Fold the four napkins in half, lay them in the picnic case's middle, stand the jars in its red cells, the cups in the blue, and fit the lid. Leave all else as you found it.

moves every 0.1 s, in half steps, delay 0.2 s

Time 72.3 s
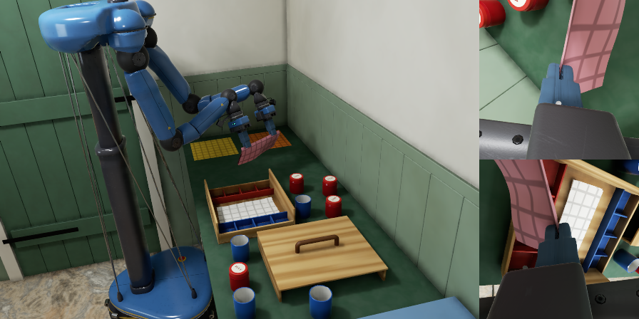C526 R492683650527591468559458431002e414655626 L524683678527591468441542569002e432647712

B501496424
B500496424
B500496427
B501497431
B501497437
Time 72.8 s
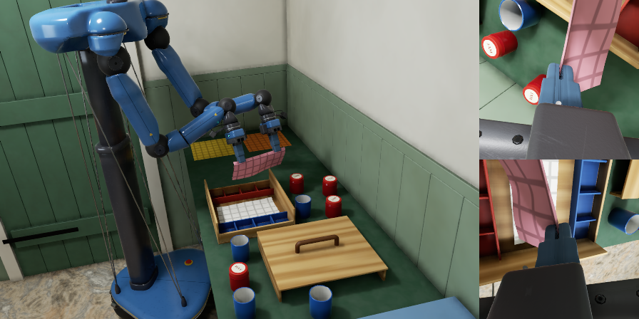C526 R483683614517591461537458417002e401655613 L522683632517591462463542583002e443647690

B501497445
L501500502 B500497454
B500498464
B500499476
R499498503 B501500488
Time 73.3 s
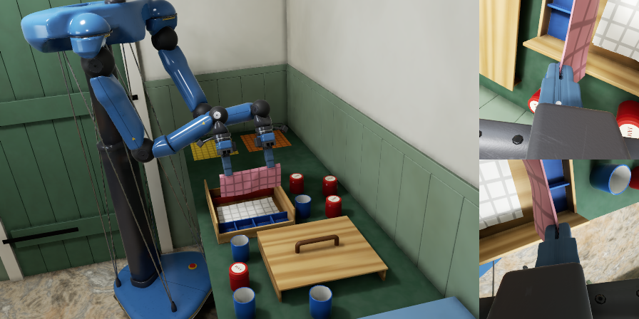C526 R471683591509591459520458411002e390655607 L513683601509591459480542589002e446647674

hold
hold
hold
hold
hold
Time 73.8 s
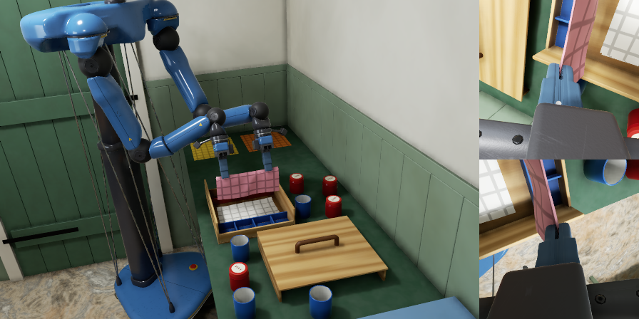C526 R470683589508591458518458411002e390655606 L512683598508591459482542589002e447647672

hold
hold
hold
hold
hold
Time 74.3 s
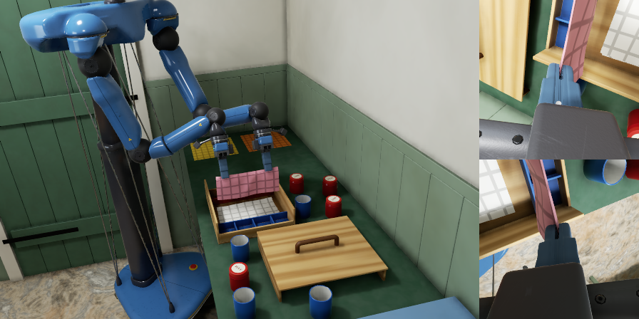C526 R470683589508591459518458411002e390655606 L511683598508591459482542589002e447647672

hold
hold
R500504500 L500504500
R500512500 L500510500
R500518500 L500518500
R500522500 L500524500
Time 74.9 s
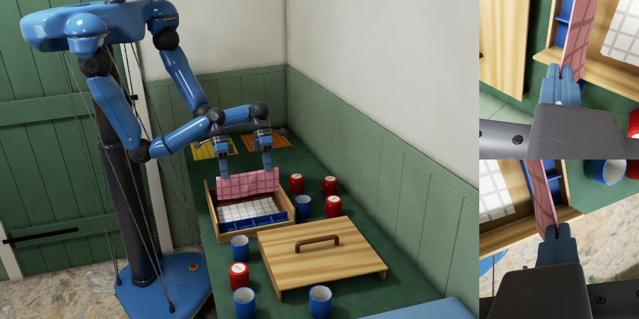C526 R470683589508591459518458411002e389655606 L511683598508591459482542589002e447647672

R498528501 L500528500
R498534501 L499532498
R500538500 L499538498
R500540500 L500540500
R500540500 L500540500
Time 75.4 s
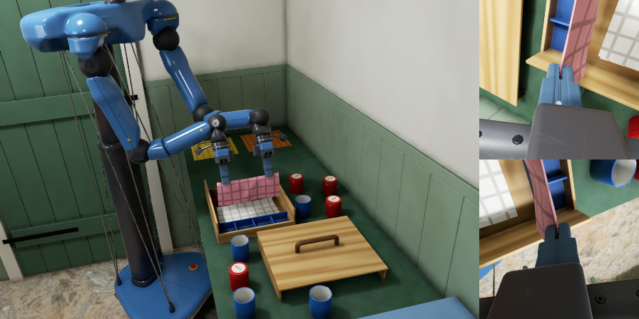C526 R470691589508591458518458411002e387656606 L511691598508591459482542589002e446647673

R500540500 L500538500
R500538500 L500536500
R500536500 L500534500
R498532501 L500534500499500498500
R499532503 L501532502
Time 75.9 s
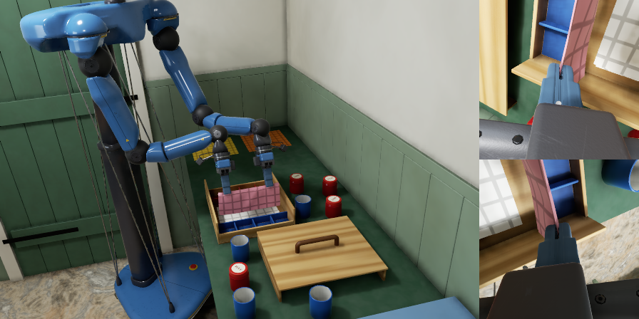C526 R470702589508591458518458411002e386656606 L512702598508591459482542589002e446647673

R497530508 L497530508
R496528515 L496528515
R495526527 L494526525
R494522534 L492522535
R491518537 L491520537
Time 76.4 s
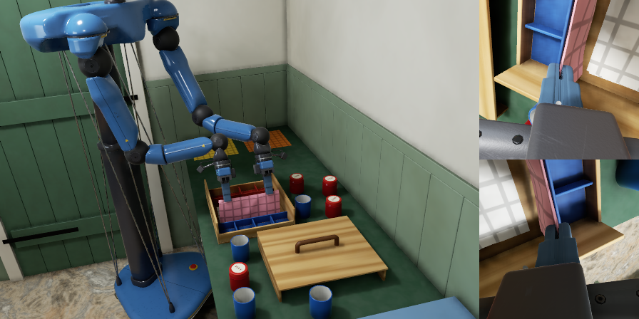C526 R469711591508591458518458411002e385656607 L511711600509591459482542589002e444649675

R491518537 L493518537
R492518535 L492518535
R494520534 L494520534
R493524532 L495522531
R494524529 L492526530
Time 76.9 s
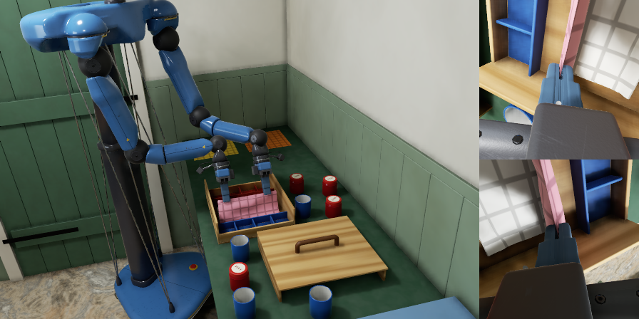C526 R467716600508591458518457411002e385656608 L509716609509591458482542589002e440651680

R494526529 L494526529
R494526529 L494528529
R494524525 L494526525
R494522520 L495522522
R497518517 L495518518
